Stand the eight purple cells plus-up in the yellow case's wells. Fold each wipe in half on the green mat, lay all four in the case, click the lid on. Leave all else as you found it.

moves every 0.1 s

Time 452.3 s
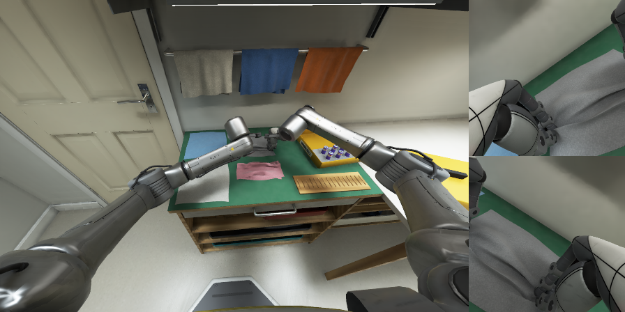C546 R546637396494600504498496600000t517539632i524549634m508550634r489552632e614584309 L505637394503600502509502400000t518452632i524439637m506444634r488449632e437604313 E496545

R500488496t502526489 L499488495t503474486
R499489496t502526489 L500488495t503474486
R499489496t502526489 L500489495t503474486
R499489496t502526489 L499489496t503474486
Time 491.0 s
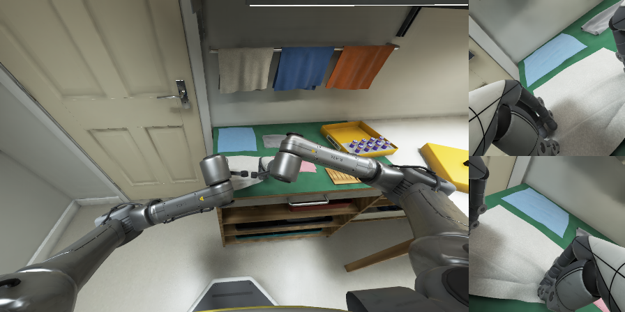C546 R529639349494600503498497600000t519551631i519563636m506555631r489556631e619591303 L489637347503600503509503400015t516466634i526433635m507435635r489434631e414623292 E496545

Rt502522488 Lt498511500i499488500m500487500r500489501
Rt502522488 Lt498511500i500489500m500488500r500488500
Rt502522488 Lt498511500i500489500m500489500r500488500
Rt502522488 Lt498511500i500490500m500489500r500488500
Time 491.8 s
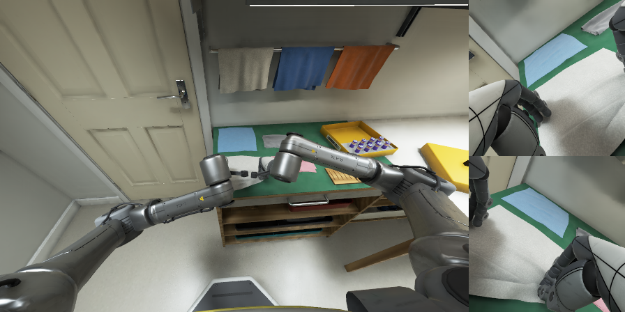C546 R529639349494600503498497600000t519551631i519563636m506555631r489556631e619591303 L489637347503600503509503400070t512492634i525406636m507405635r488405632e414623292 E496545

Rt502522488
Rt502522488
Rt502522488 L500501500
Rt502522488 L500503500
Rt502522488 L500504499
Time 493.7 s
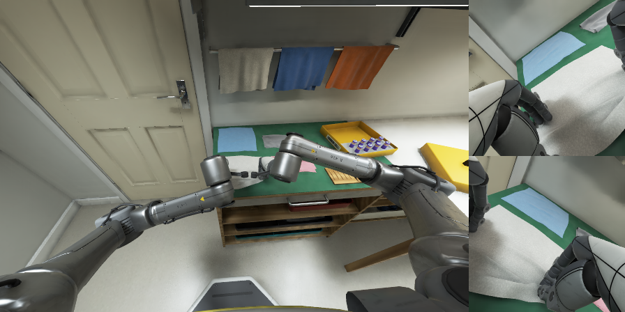C546 R529639349494600503498497600000t519551631i519563636m506555631r489556631e619591304 L489639347503600502509502400045t514476633i524418635m507412635r488411631e414623292 E496545

Rt502522488 Lt499504500i501501500m500501500r500502500
Rt502522488 Lt497516502i501494501m500499501r500501500
Rt502522488 Lt497517501i500496500
Rt502522488 Lt497519501r500499500
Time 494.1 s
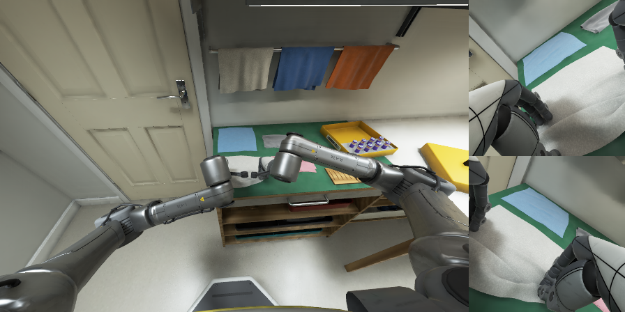C546 R529639349494600503498497600000t519551631i519563636m506555631r489556631e619591303 L489639348503600503510503401048t514478633i525414636m507413635r489412631e414623292 E496545

Rt502522488 Lt497518501
Rt502522488 Lt498512501i500501500m500501500r500501500
Rt502522488 Lt500502500i500501500r500504500
Rt502522488 Lt500493499i500504500m500502499r500506500
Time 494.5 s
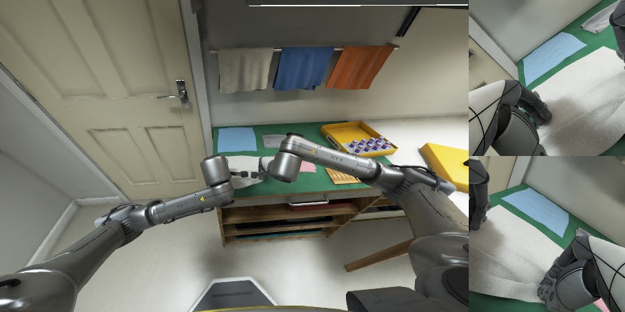C546 R529639349494600503498497600000t519551631i519563636m506555631r489556631e619591303 L489639348503600503510503401055t513484634i525413635m507413636r489413631e414623292 E496545

Rt502522488 Lt501485498i500507499m500504499
Rt502522488 Lt501480497i499510499m500505499r500503500
Rt502522488 Lt500501500i500501500m500501500r500500499
Rt502522488 Lt499503501i500499501m500500501r500501500
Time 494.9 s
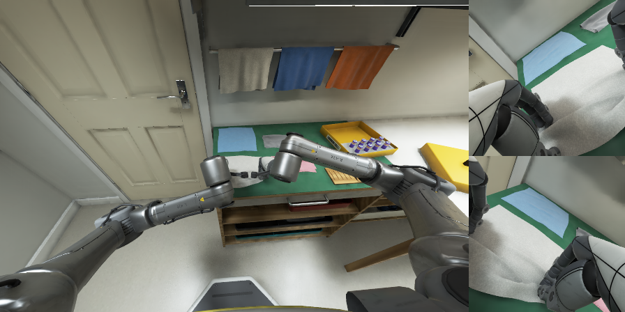C546 R529639349494600503498497600000t519551631i519563636m506555631r489556631e619591303 L489639347503600503509503400038t515473633i524421635m507417634r489418631e414623292 E496545

Rt502522488 Lt499507502
Rt502522488 Lt499504501i500501500m500503500r500502500
Rt502522488 Lt500499500i500503500m500502500r500504500
Rt502522488 Lt500492499i500507499m500503499r500505500
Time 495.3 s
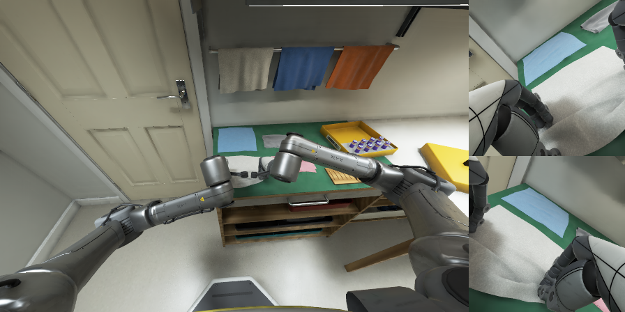C546 R529639349494600503498497600000t519551631i519563636m506555631r489556631e619591303 L489639348503600503510503400038t515474633i524420635m507419635r489420631e414623292 E496545

Rt502522488 Lt500490498i500507499m500503499r500504500
Rt502522488 Lt501482496i499510498m500506499r500503500
Rt502522488 Lt501481495i499509498m500506499r500503500
Rt502522488 Lt502477492i499512496m500508498r500504500
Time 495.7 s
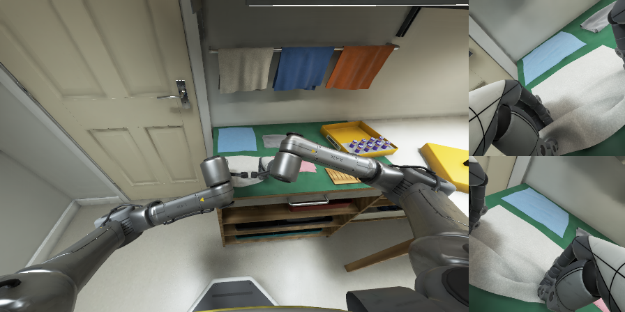C546 R529639349494600503498497600000t519551631i519563636m506555631r489556631e619591303 L489639348503600503510503400015t517458630i524432633m507423634r489425631e414623292 E496545

Rt502522488 Lt500488496i500508498m499508499r500504500
Rt502522488 L500500499t499494498i500505499r500504500
Rt502522488 Lt498498500i500505500m500503500r500504500
Rt502522488 Lt499497500i499506499m500503500r500504500
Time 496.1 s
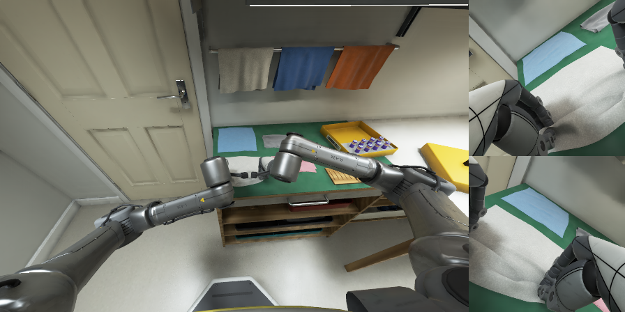C546 R529639349494600503498497600000t519551631i519563636m506555631r489556631e619591303 L489639348503600503510503400001t519450628i524436633m506431633r489430631e414623292 E496545

Rt502522488 Lt499497500m500503500r500503500
Rt502522488 Lt499492498i499508498m500504500r500503500
Rt502522488 Lt500490496i499510497m500505499r500503500
Rt502522488 Lt500487494i499512496m500505499r500503500
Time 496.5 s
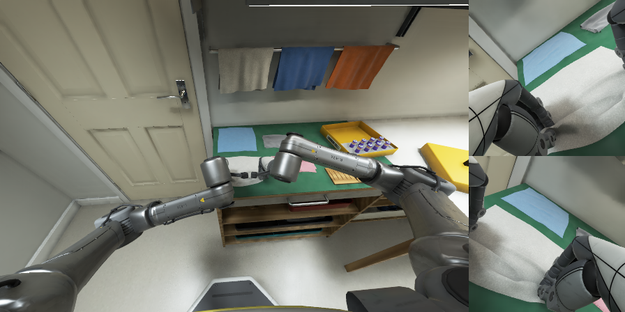C546 R529639349494600503498497600000t519551631i519563636m506555631r489556631e619591303 L489639348503600503509503400000t519450629i524436634m506434633r489434631e414623292 E496545

Rt502522488 Lt501484492i499514495m500506498r500503500
Rt502522488 Lt501483492i499515495
Rt502522488 Lt501483491i498515494m500505498
Rt502522488 Lt501482491i498516494m500506498r500502500
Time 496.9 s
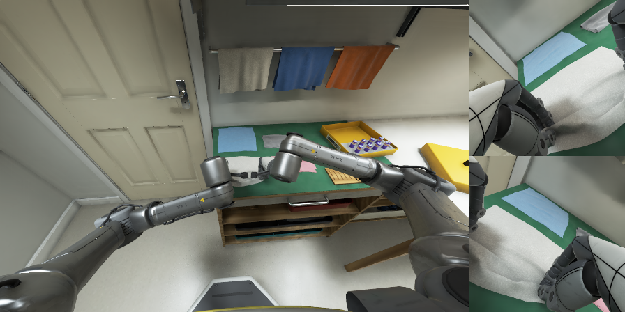C546 R529639349494600503498497600000t519551631i519563636m506555631r489556631e619591303 L489639348503600503510503401000t519450629i525437634m506437633r489438631e414623292 E496545

Rt502522488 Lt501482491
Rt502522488 Lt501481491
Rt502522488 Lt501481491i497517494m500506498r500501500
Rt502522488 Lt501481491
Rt502522488 Lt501481490i497517493m500507498r500501500
Rt502522488 Lt502480490i497518493r500502500
Rt502522488 Lt502479490
R500500499t502522488 L499500499t502479490m499507497
R500498499t502522488 L499499499t502479489r500501500
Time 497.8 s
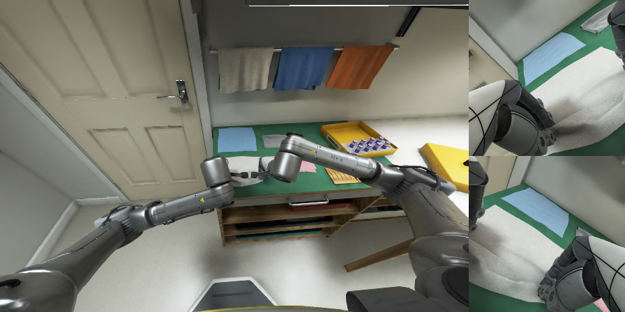C546 R529639349494600503498497600000t519551631i519563636m506555631r489556631e619591303 L489639347503600503509503400000t519449631i525437635m506438634r489441631e414623292 E496545

R500496499t502522488 L499497499t502478489i497519492m500508497
R499494499t502522488 L499495499t502479489
R499491499t502522488 L499491499t502478489
R499488499t502522488 L499488499t502478489i497520492r500501500
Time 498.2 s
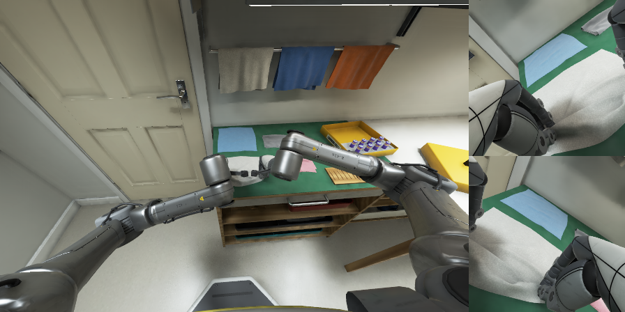C546 R529636349494600503498497600000t519551631i519563636m506555631r489556631e619589304 L489636347503600503510503400000t519449631i525437635m506438634r489442631e414623292 E496545

R499485498t502522488 L500485499t502478489
R500483498t502522488 L500482498t502478489
R500479498t502522488e499493504 L499478497t502478488m499508496
R499476497t502522488 L498476497t502478488i497521491
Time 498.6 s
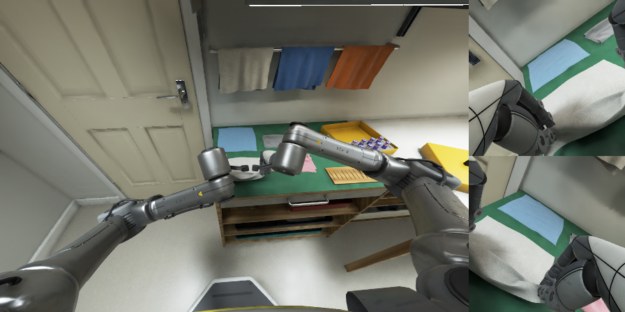C546 R529628349494600503498497600000t519551631i519563636m506555631r489556631e619586305 L489629347503600503510503401000t519449631i524437636m506439634r489443631e415621295 E496545

R499475496t502522488 L499475496t502478488
R499475495t502522488 L499474496t502478488e501487514
R499475494t502522488 L500474494t502478488e491473522
R500475494t502522488 L499475494t502478488e480457530
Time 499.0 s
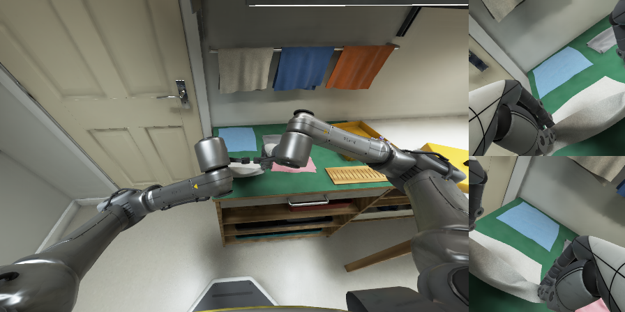C546 R529618347494600503498497600000t519551631i519563636m506555631r489556631e619581307 L489619345503600504509503401000t519449631i524437636m505439634r489443631e416615301 E496545

R500474494t502522488 L499475493t502478488e477449531
R500475493t502522488 L499475492t502478488e481450527
R499475493t502522488 L499474492t502478488e486454522
R499477493t502522488 L499476492t502478488e489458518
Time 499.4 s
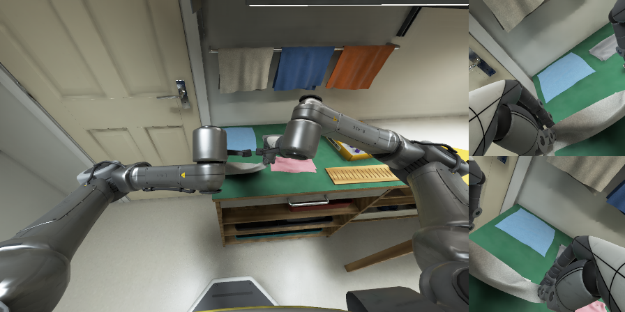C546 R529608344494600503498497600000t519551631i519563636m506555631r489556631e619576310 L489608342503600504510504401000t519449631i524437636m505439634r489443631e408595312 E496545

R499480494t502522488 L499479493t502478488e492466513
R500485495t502522488 L499484495t502478488e494474509
R500492497t502522488 L499491497t502478488
Rt502522488 Lt502478488
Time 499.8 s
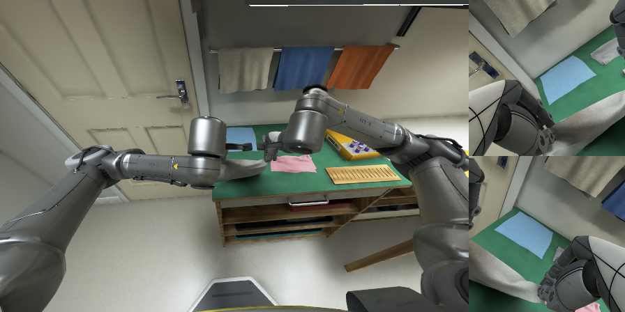C546 R530603343494600503498497600000t519551631i519563636m506555631r489556631e618572311 L489603341503600504510503401000t519449631i524437636m505439634r489443631e406584316 E496545

Rt502522488 L500499499t502478488
R499499499t502522488 Lt502478488
Rt502522488 Lt502478488
Rt502522488 Lt502478488
Rt502522488 Lt502478488
Rt502522488 Lt502478488
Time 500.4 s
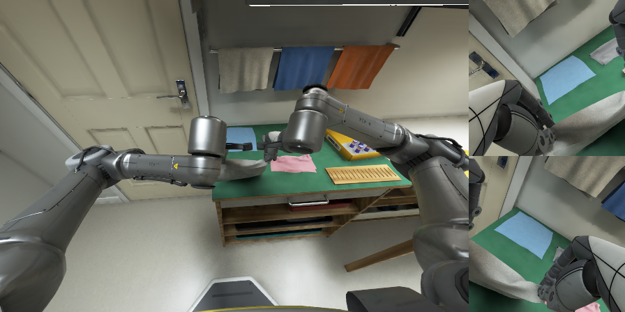C546 R529603343494600503498497600000t519551631i519563636m506555631r489556631e618572311 L489603341503600503509503400000t519449631i524437636m505439634r489443631e407584316 E496545

R499499502t502522488 L499500502t502478488e496495500
R499500508t502522488 L499500508t502478488e491485502
R498501515t502522488 L498501515t502478488e489478503
R498502521t502522488 L498501521t502478488e487476503
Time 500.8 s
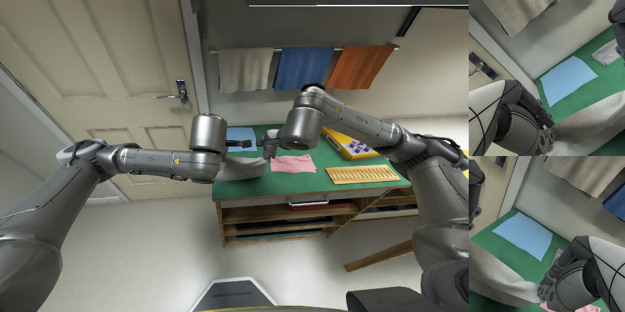C546 R529604348494600503498497600000t519551631i519563636m506555631r489556631e618572312 L489604345503600503509503400000t519449631i524437636m505439634r489443631e404579317 E496545

R498503524t502522488 L498502524t502478488e490480502
R498504525t502522488 L497503525t502478488e493489500
R498504524t502522488 L497504525t502478488e496497499
R498505524t502522488 L498506524t502478488e498501499
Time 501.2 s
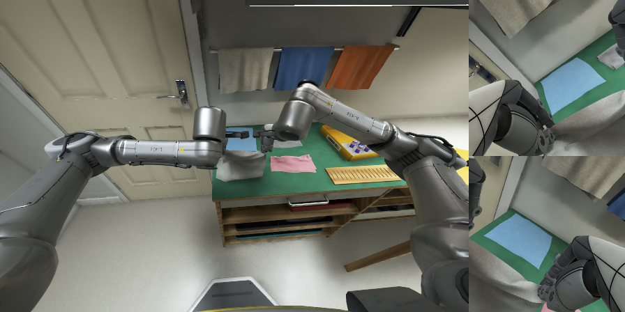C546 R529606358494600502498498600000t519551631i519563636m506555631r489556631e616573313 L488606356503600503510503400000t519449631i524437636m505439634r489443631e402573318 E496545

R498507524t502522488 L498507524t502478488
R498508524t502522488 L498508523t502478488
R498509522t502522488 L498510523t502478488
R499511521t502522488 L498512522t502478488
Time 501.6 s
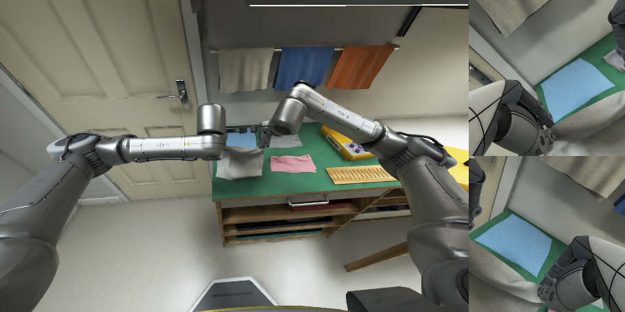C546 R528610368494600502498498600000t519551631i519563636m506555631r489556631e614575314 L488610366503600503509502400000t519449631i524437636m505439634r489443631e402574318 E496545

R499513520t502522488 L498514521t502478488
R498515520t502522488 L498515519t502478488
R498516518t502522488 L498516518t502478488
R498518517t502522488e492513501 L498518517t502478488e504515498
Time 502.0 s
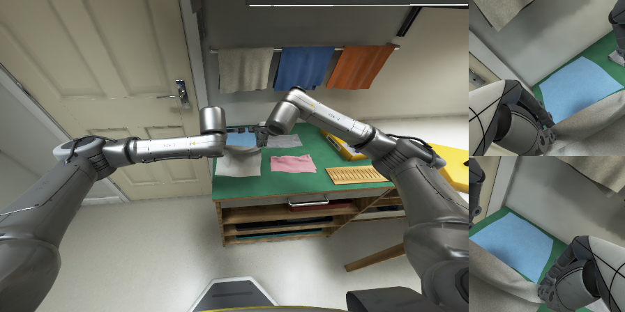C546 R528617377494600502498497600000t519551631i519563636m506555631r489556631e611577315 L487617375503600503509502400000t519449631i524437636m505439634r489443631e404576317 E496545

R498519515t502522488e493515500 L499520516t502478488
R499520514t502522488 L499521514t502478488
R499520513t502522488 L499520512t502478488
R499522511t502522488 L498522511t502478488
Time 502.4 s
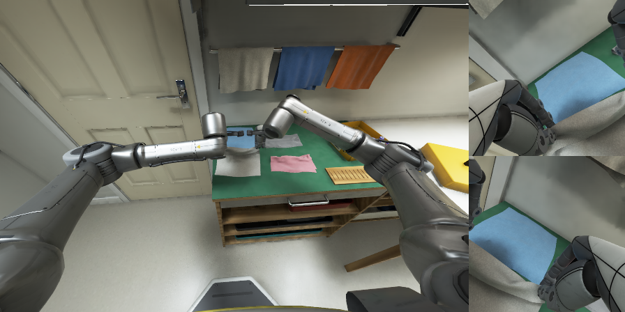C546 R527625383494600502498497600000t519551631i519563636m506555631r489556631e608582315 L487625381503600503509503400000t519449631i524437636m505439634r489443631e406581317 E496545

R499520509t502522488 L499521509t502478488
R499517507t502522488 L499517507t502478488
R499511504t502522488 L499510504t502478488
Rt502522488 L499504501t502478488
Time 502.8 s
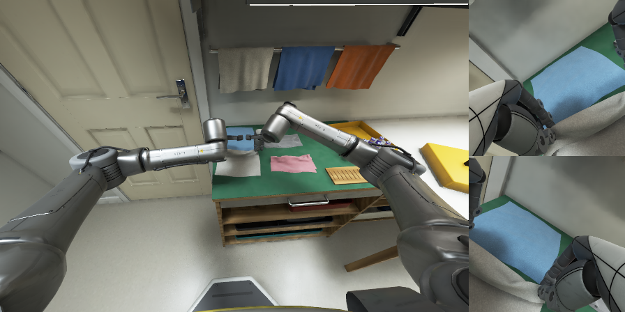C546 R527632386494600503498497600000t519551631i519563636m506555631r489556631e607585315 L487632384503600503509503400000t519449631i524437636m505439634r489443631e407585316 E496545

Rt502522488 Lt502478488
Rt502522488 Lt502478488
Rt502522488 Lt502478488
R499500498t502522488 L499501499t502478488
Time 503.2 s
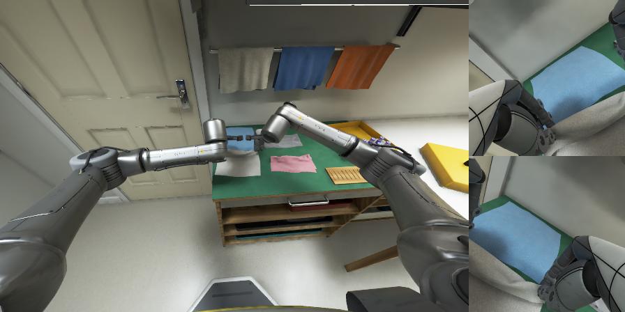C546 R527632386494600503498497600000t519551631i519563636m506555631r489556631e607585315 L487632384503600503509503400000t519449631i524437636m505439634r489443631e407585316 E496545

R499503495t502522488 L498504498t502478488
R498506492t502522488 L498506496t502478488
R498507491t502522488 L498506496t502478488
R498506491t502522488 L498506496t502478488
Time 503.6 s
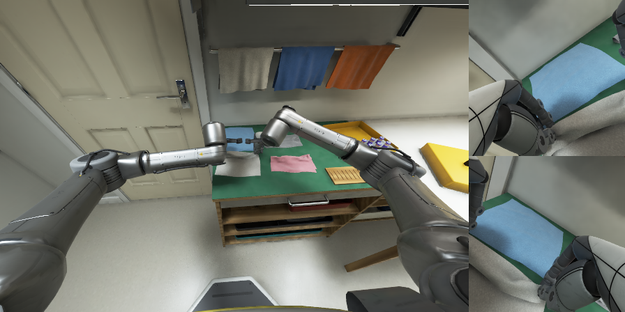C546 R526635383494600503498497600000t519551631i519563636m506555631r489556631e607587314 L486635383503600503509503400000t519449631i524437636m505439634r489443631e407587315 E496545

R499506492t502522488 L498506496t502478488
R499505493t502522488 L498505495t502478488
R498503493t502522488 L498504495t502478488
R498502493t502522488 L499503496t502478488
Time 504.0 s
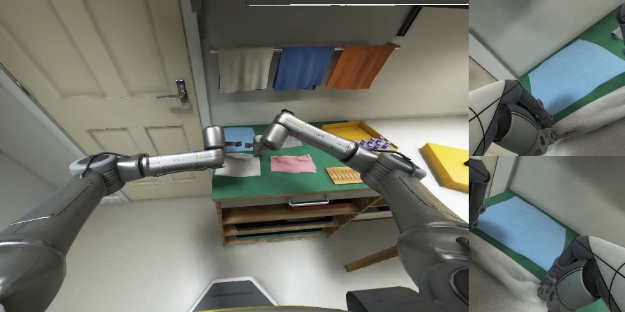C546 R526637381494600503498497600000t519551631i519563636m506555631r489556631e608588313 L485637381503600503510503400000t519449631i524437636m505439634r489443631e406589314 E496545

R499502493t502522488 L499502496t502478488
R499503494t502522488 L499502496t502478488
R499503494t502522488 L499503495t502478488
R499502494t502519490i503478491r500501500e499506498 L499502495t502481490i498519492m501506497e498499500
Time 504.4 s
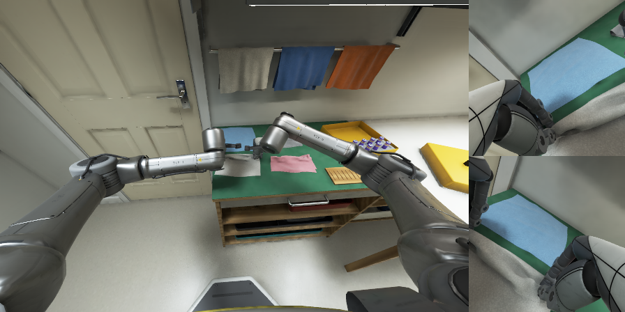C546 R526638378494600503498497600000t519551631i519563636m506555631r489556631e608589312 L485638380503600504509503401000t519449631i524437636m505440633r489443631e405590313 E496545

R500501494t500508497i504484495m501502502r500503500 L499502495t500492497i499513496m501503500r500498500
R499500495t498491502i503496498m501508504r500508500 L500502496t498508503i500503499m501498502r500494500
R499500496t497486504i500501499m501509504r500508500 L500502496500501500500t497513504i499499500m500496502r500493500
R499500496t497485504i500500499r500505500 L500501496t497515503i499498499m500496501
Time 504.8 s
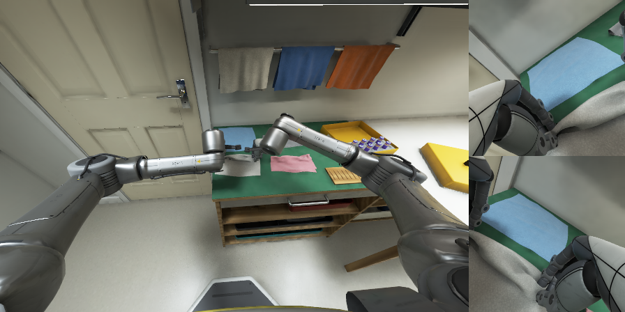C546 R526638377494600503498497600003t517543633i525563635m507561635r489564631e609590311 L485638379503600504509504400003t517457634i525437636m506438635r489437631e404589313 E496545

R500499496501500500500t498488502i500505500m500507501r500505500 L499500496501500500500t498511501i500495500m500493501r500496500
R500500496i500503500r500502500 L500501495t499507501i500498500m500496501r500499500
R500501496t498488500i500505500m500505500r500505500 L500501495t499509500i500496500m500494500r500496500
R500501496t499492501i500501500m500501500r500501500 L500501495i500498500
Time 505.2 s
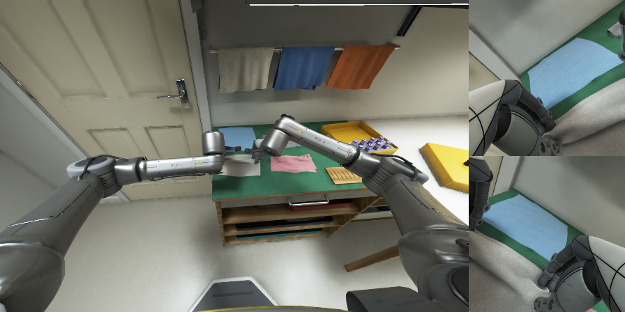C546 R526638376494600504498496600017t516534634i525567635m507568635r489568631e609590311 L485638378503600505509505401017t516465634i525433635m506432635r489433631e404590313 E496545

R500500495t498489501i500504500m500503500r500504500 L499501496t498512500i500495500m501493500r500494500
R499500495t498490501r500503500 L499501496t499508501i500497500m501496501r500497500
R499501495501500500500t498487500i500506500m500506500r500506500 L499501496t498510500i500495500m500493500r500495500
R499501495t499492500i500503500m500503500r500503500 L500501495t498509500i500496500m500494500r500496500
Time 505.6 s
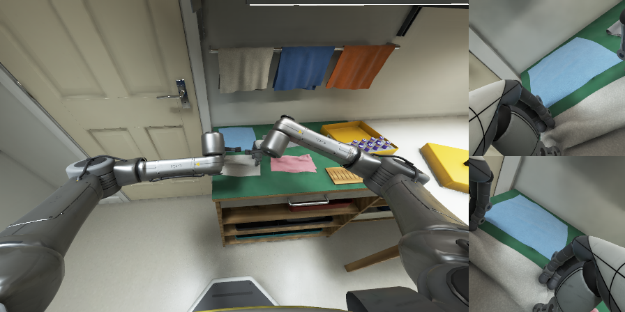C546 R526638374493600505498495600030t515526634i525572635m507573635r489573631e610590311 L485638377503600505509504401030t515473633i525428635m507425635r489427631e404590312 E496545

R500501496t498490500i500505500m500505500r500505500 L500501495501500500500t498511500i500495500m500493500r500495500
R500501496 L500501495i500496500m500495500r500496500
R500500495t498490500i500506500m500506500r500506500 L499501496t498509501i500495500m500494500r500495500
R500500495m500504500r500504500 L499501496t498510501i500495500r500495500
